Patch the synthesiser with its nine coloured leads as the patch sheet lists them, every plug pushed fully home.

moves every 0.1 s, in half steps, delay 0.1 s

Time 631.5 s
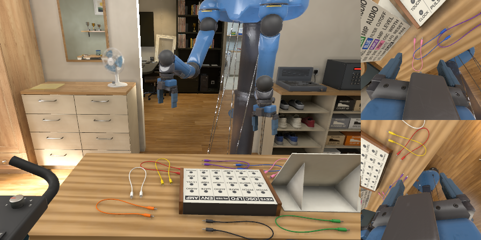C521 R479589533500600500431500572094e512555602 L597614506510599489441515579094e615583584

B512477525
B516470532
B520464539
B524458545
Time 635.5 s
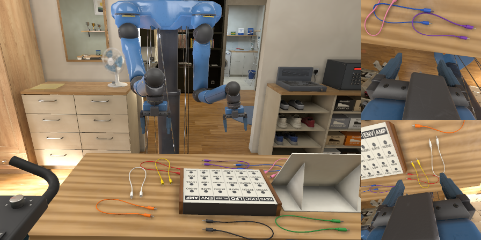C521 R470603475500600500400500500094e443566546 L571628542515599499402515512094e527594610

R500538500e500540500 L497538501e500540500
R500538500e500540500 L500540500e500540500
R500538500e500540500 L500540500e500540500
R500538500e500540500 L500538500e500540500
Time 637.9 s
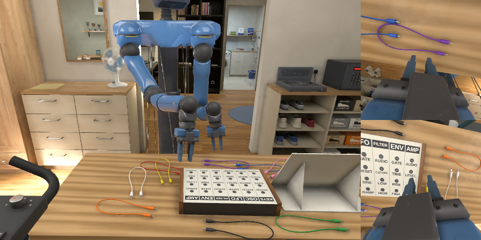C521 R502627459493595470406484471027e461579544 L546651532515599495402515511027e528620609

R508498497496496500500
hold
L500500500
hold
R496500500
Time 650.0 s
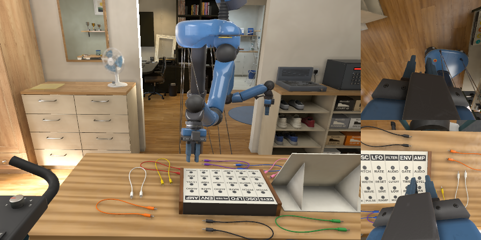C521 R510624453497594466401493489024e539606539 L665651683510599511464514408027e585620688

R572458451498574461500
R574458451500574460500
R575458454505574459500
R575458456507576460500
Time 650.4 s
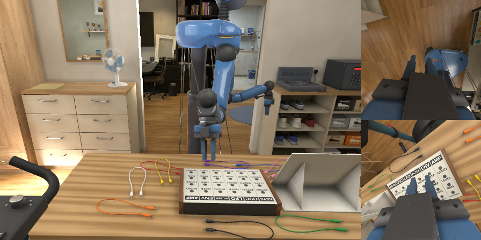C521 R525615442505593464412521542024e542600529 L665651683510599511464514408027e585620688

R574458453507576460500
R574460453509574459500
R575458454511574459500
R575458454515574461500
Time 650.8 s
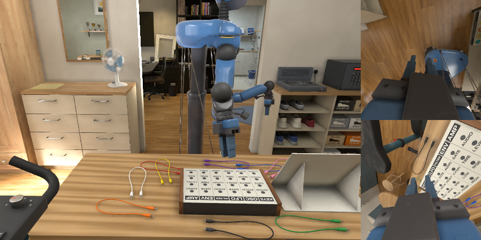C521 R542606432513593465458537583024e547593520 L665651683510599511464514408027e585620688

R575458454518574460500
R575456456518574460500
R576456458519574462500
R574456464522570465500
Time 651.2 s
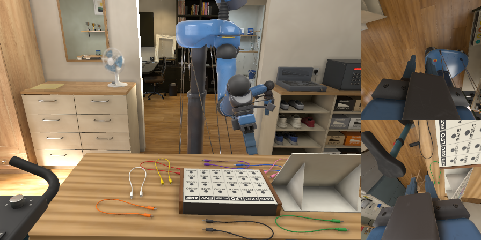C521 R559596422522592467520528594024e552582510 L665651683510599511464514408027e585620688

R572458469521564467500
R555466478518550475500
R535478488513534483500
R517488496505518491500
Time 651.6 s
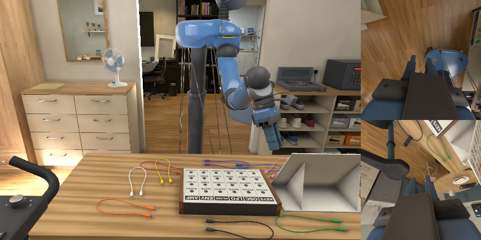C521 R574588415529591470565504576024e558572503 L665651683510599511464514408027e585620688

hold
hold
hold
hold
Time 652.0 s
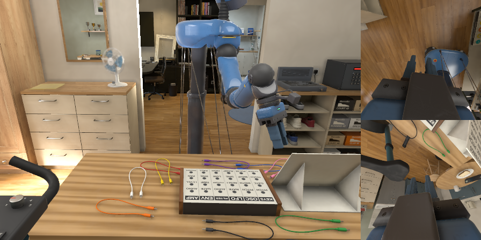C521 R576586415530591470571500570024e559570503 L665651683510599511464514408027e585620688

R500508500e500508500 L500506500e500508500
R500520500e500518500 L500518500e500520500
R500532500e500532500 L500532500e500532500
R500540500e500540500 L500542500e498538499
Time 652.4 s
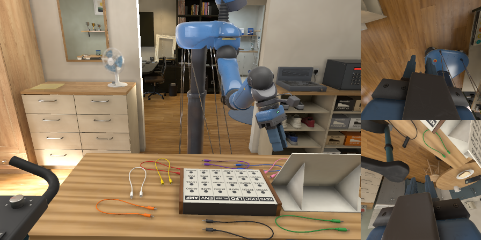C521 R576590415530591470571500571024e559572503 L665654683510599511464514408027e585622688

R500550500e499546502 L500552500e496540500
R500546500e499544502 L500546500e497540501
R500540500e500540500 L500538500e500540500
R498536499e498538499 L500538500e500540500
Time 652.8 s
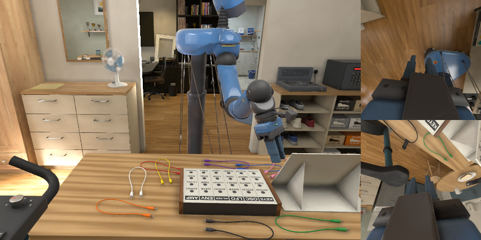C521 R576600414530591470571500571024e559582503 L665664683510599511464514408027e585631688

R499538502e498540499 L499540502e500540500
R500538500e500540500 L499538502e500540500
R500538500e500540500 L500538500e500540500
R500538500e500540500 L500540500e500540500
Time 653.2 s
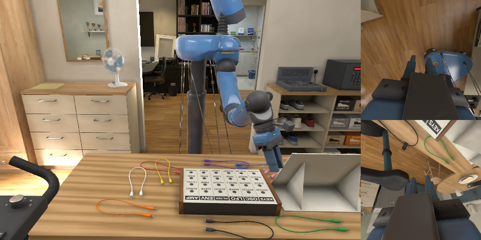C521 R576609414530591470571500571024e559591503 L665673683510599511464514408027e585640688

R500540500e500540500 L500540500e500540500
R500538500e500540500 L500538500e500540500
R500538500e500540500 L500538500e500540500
R500534500e498538499 L500536500e500540500
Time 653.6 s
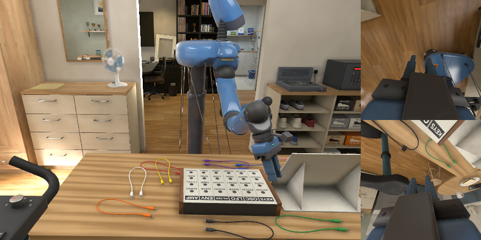C521 R576618414530591470571500571024e559600503 L665682683510599511464514408027e585649688

R499526502e499534497 L500528500e504540500
R499514502e499520497 L500514500e504526500
hold
hold
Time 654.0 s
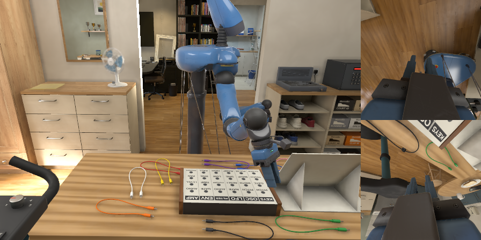C521 R576622414530591470571500571024e559607503 L665687683510599511464514408027e585657688

hold
R500502500
hold
R504508500
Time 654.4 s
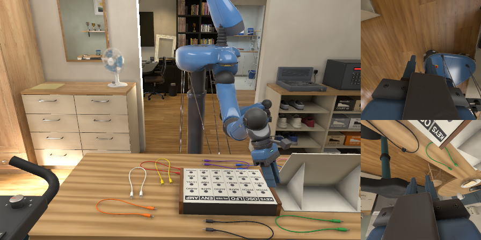C521 R576623415530591470571500571024e559607503 L665687683510599511464514408027e585656688

R508524501500498500500
R517548500500494500500
R530572501500492500500
R535588503501492498500
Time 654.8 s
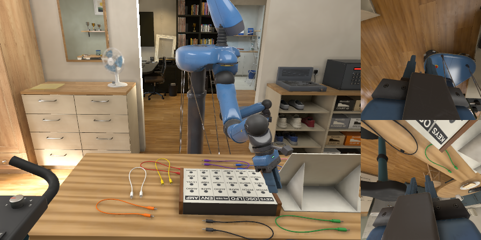C521 R579630414531591471569500573024e559609504 L665687683510599511464514408027e585656688

R535592503500492500500
R528580504500494500500
R521556506500496500500
R512530502
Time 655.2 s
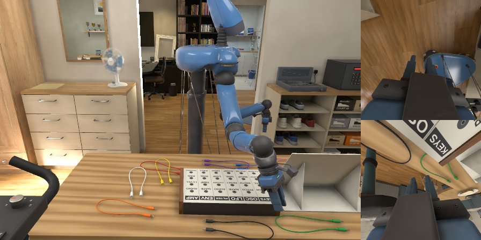C521 R586649415532591473565499576024e562615508 L665687683510599511464514408027e585656688

R504512501
hold
R500498500
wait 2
R510514491498494499500
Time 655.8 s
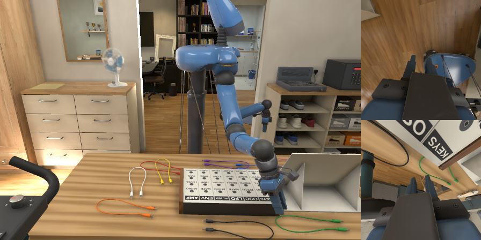C521 R587651415532591473565500576024e563617509 L665687683510599511464514408027e585656688

R522532481498490499500
R531554475500486500500
R533564476500486500500
R522556487500492500500
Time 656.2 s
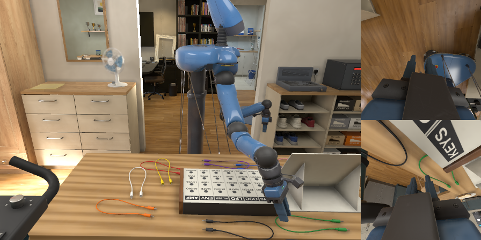C521 R591658412534591475559500581024e565612506 L665687683510599511464514408027e585656688

R508538497
R499520502
R499508502
hold
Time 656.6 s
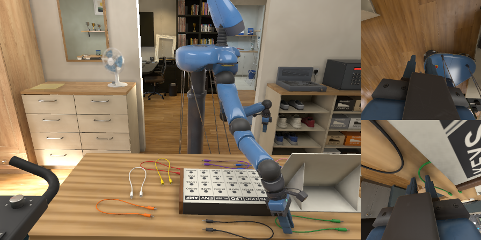C521 R594668410535591477556500583024e566607503 L665687683510599511464514408027e585656688

hold
R500502500500498500476
hold
R500502500500500500500
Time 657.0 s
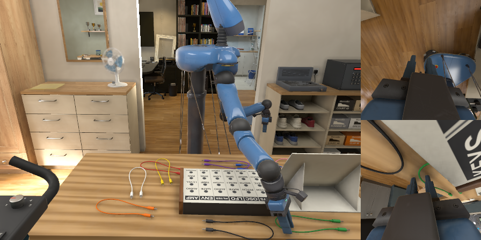C521 R594668410535591476556500583024e566607504 L665687683510599511464514408027e585656688

hold
hold
hold
hold
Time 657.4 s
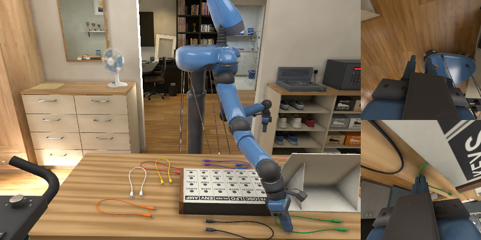C521 R594668411535591476556500583002e566607504 L665687683510599511464514408027e585656688

hold
R501480498
R501452496
R500416500
R498386506
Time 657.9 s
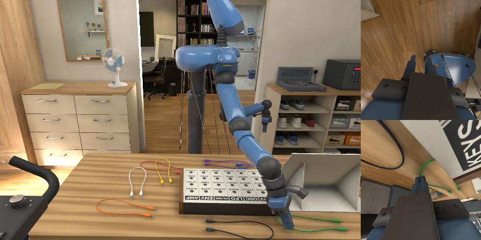C521 R594663410535591476556500583002e566607504 L665687683510599511464514408027e585656688

R496370509
R495368509
R494372511
R495380513
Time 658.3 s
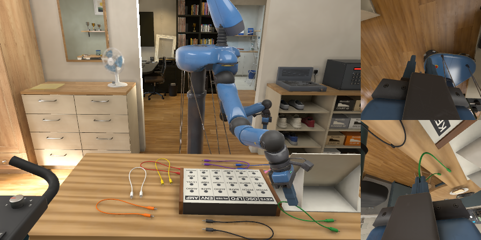C521 R594636412535590476556500583002e566605502 L665687683510599511464514408027e585656688

R495406513
R496438509
R498470506
hold
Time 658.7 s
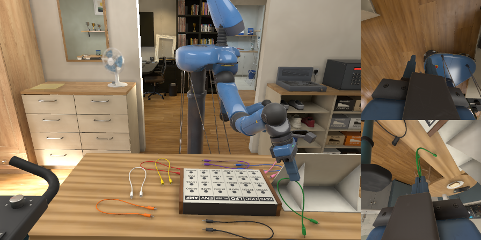C521 R592616414535591476556500583002e566598499 L665687683510599511464514408027e585656688

hold
hold
hold
hold
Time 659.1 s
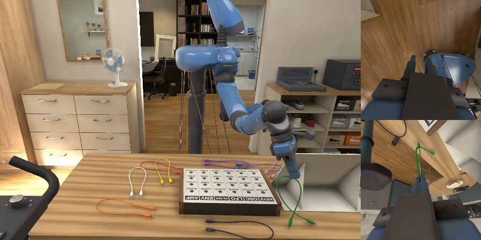C521 R592615414535591477556500583002e566598499 L665687683510599511464514408027e585656688

R500498500
R500492500e500492500 L500492500e500492500
R500480500e500482500 L500480500e500480500
R500468500e500470500 L499468502e500468500
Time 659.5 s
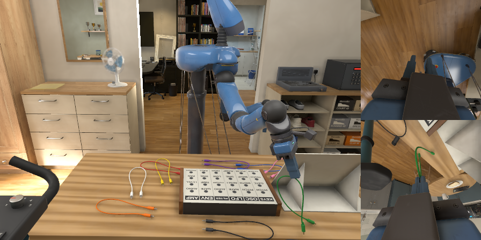C521 R592614414535591477556500583002e566597499 L665687683510599511464514408027e585656688

R499458502e500460500 L499460502e500462500
R499448502e501454498 L500450500e503458499
R500446500e501452498 L500448500e503458499
R500454500e501456498 L500456500e500458500
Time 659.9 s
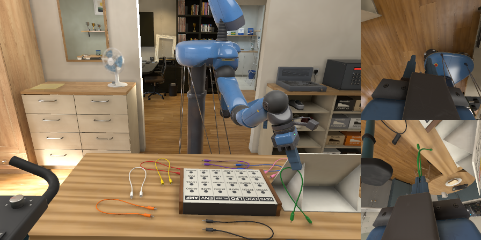C521 R592605414535591476556500583002e566588499 L665677683510599511464514408027e586648688

R500458500e500458500 L500456500e500458500
R500458500e500458500 L500456500e500458500
R500456500e500458500 L500458500e500458500
R500458500e500460500 L500460500e500460500
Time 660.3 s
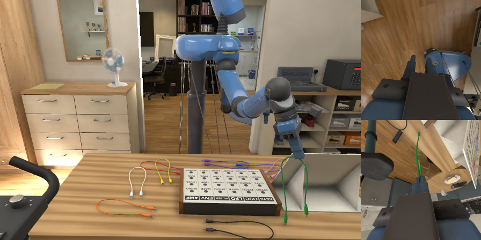C521 R592595414535591476556500583002e566578499 L665667683510599511464514408027e586638688

R500462500e500462500 L500462500e498460499
R499462502e500462500 L500462500e498460499
R499460502e500462500 L499462502e498460499
R500458500e500460500 L499460502e500460500
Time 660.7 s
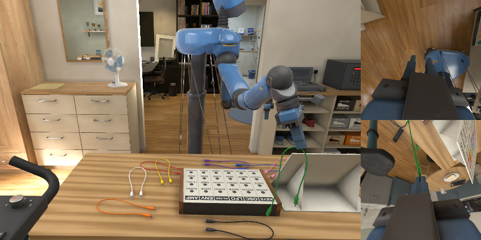C521 R592586414535591476556500583002e566570499 L665659683510599511464514408027e586630688

R500458500e500460500 L500460500e500460500
R500460500e500460500 L500460500e500460500
R500460500e500462500 L500460500e500460500
R500464500e499464502 L500464500e498460499
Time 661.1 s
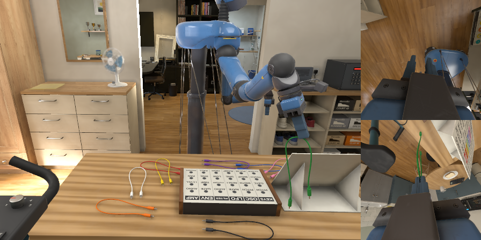C521 R593577414535591476556500583002e566561499 L665650683510599511464514408027e586621688

R499472502e499468502 L500472500e496460500
R497484501e499480502 L500484500e496472500
R498492499
R500498500
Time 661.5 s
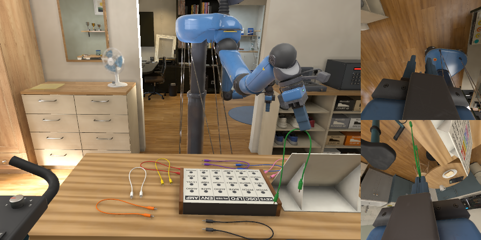C521 R592571414535591476556500583002e566554499 L665644683510599511464514408027e585613688

hold
hold
L499498502
hold
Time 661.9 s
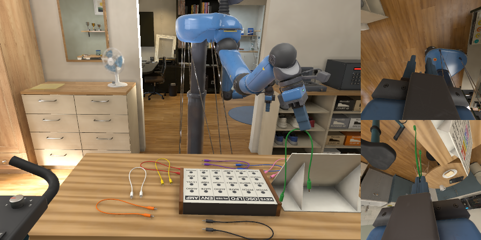C521 R592571414535591476556500583002e566554499 L665644683510599511464514408027e585613688

hold
hold
hold
hold
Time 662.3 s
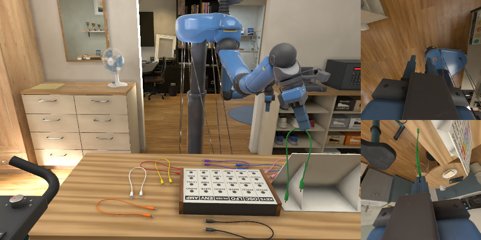C521 R592571414535591476556500583002e566554499 L665644683510599511464514408027e585613688

hold
hold
hold
hold
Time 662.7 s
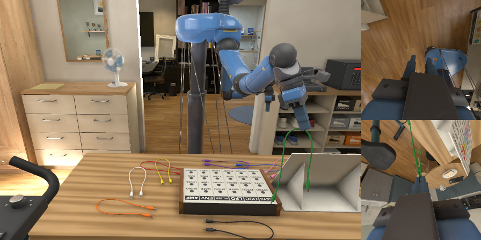C521 R592571414535591476556500583002e566554499 L665644683510599511464514408027e585613688

hold
hold
hold
hold
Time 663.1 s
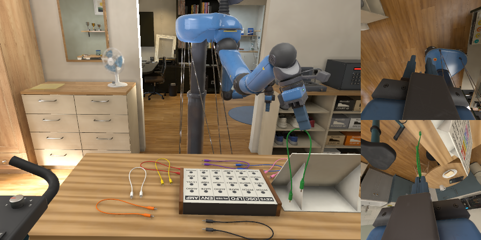C521 R592571414535591476556500583002e566554499 L665644683510599511464514408027e585613688

hold
hold
hold
hold
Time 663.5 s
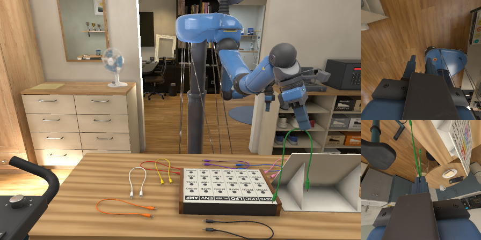C521 R592571414535591476556500583002e566554499 L665644683510599511464514408027e585613688

hold
hold
hold
hold
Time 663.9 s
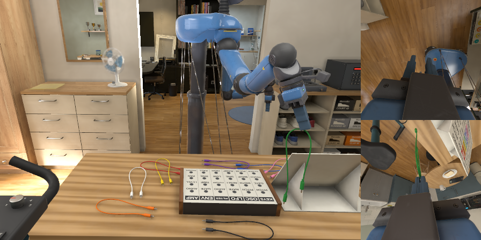C521 R592571414535591476556500583002e566554499 L665644683510599511464514408027e585613688

hold
hold
hold
hold
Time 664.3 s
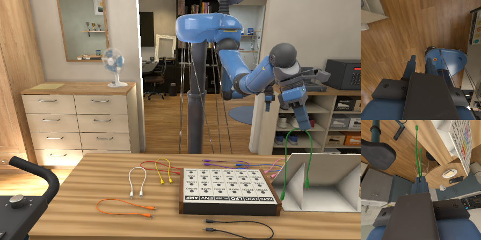C521 R592571414535591476556500583002e566554499 L665644683510599511464514408027e585613688

hold
hold
hold
hold
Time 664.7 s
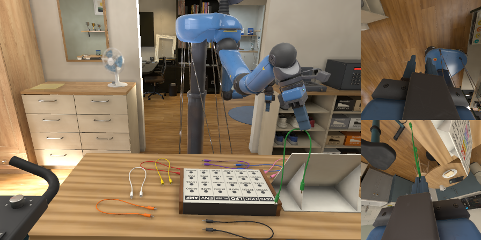C521 R592571414535591476556500583002e566554499 L665644683510599511464514408027e585613688

hold
R488496510494500498500
R474492524487500495500
R461492545479496492500
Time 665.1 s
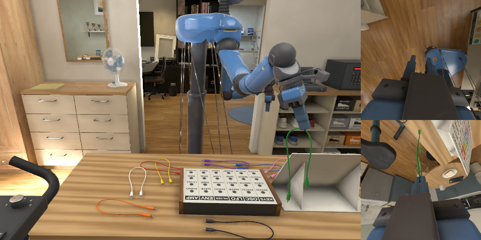C521 R592571415536590475556501583002e565556500 L665644683510599511464514408027e585613688

R452488563474492490500
R453490585472488489500
R459496607469482486500
R472500620467474485500 L500500500
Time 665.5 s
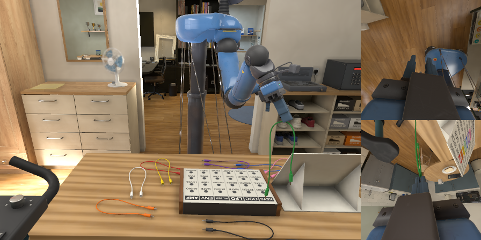C521 R582568428543581460552514584002e557575510 L665643683510599511464514408027e585613688

R488500626469470486500
R516500626469466490500
R549500619471460498500
R577502606473458505500
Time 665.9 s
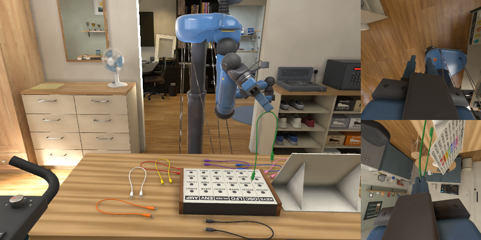C521 R579568455559565452536531588002e551595530 L665643683510599511464514408027e585613688

R599508593474458507500
R611510581477458510500
R616512572480458514500
R619514565482458514500
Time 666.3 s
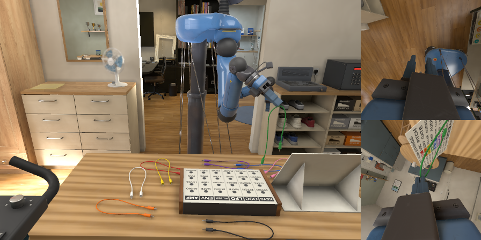C521 R599570476569560460506550586002e558602542 L665644683510599511464514408027e585613688

R621516559481458516500
R623520549480458518500
R623526536481460521500
R625528526483462523500
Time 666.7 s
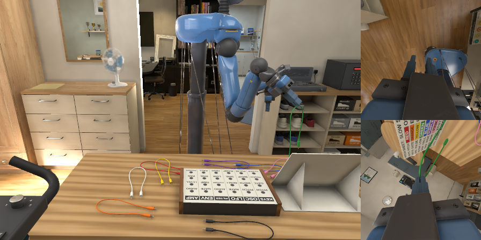C521 R626574489572564473473561574002e571603546 L665643683510599511464514408027e585613688

R625528520483466528500
R626530518482468530500
R624530517482468530500
R612526519485470528500
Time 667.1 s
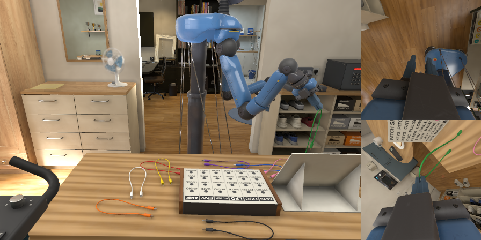C521 R653580495563575483443561555002e587599545 L665644683510599511464514408027e585613688

R595520521487474527500
R573516521490480522500
R554514521492484516500
R542512518492486514500
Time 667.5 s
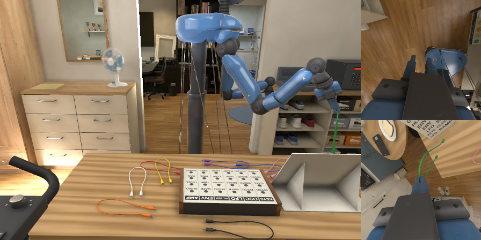C521 R674586499550585486422551536002e602591545 L665644683510599511464514408027e585613688

R540512518492486514500
R540516519494488515500
R538520519495488518500
R532526517497486520500
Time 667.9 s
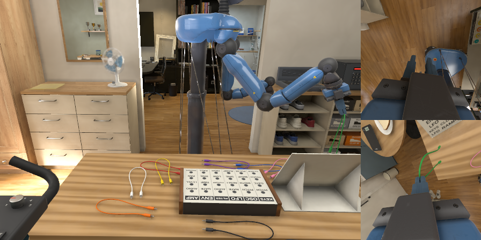C521 R684589504541590487413543524002e610587547 L665643683510599511464514408027e585613688

R525534512498488521500
R516538508501490520500
R509538504503492520500
R495532502501494513500
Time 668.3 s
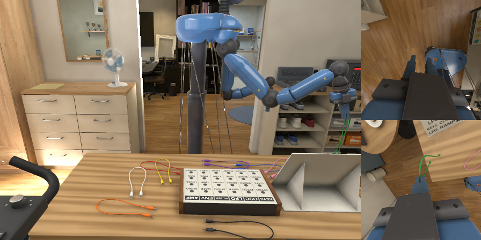C521 R690596506528595489406529516002e616583549 L665644683510599511464514408027e585613688

R474518501498498499500
R447512505492500488500
R419510510487502484500
R396514514487502484500
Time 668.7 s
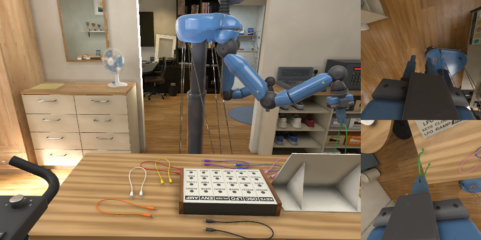C521 R685602507526596488405528513002e611588551 L666644683510599511464514408027e585613688

R387518517488502487500
R384524518490502492500
R384534518492502499500
R385542516494500504500
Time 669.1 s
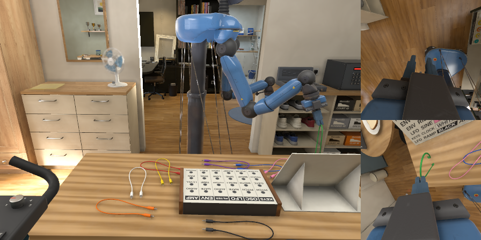C521 R661606511536591478408539511002e591603560 L665643683510599511464514408027e585613688

R387550515497500507500
R389560516501502513500
R391568516506502517500
R398578515511502521500
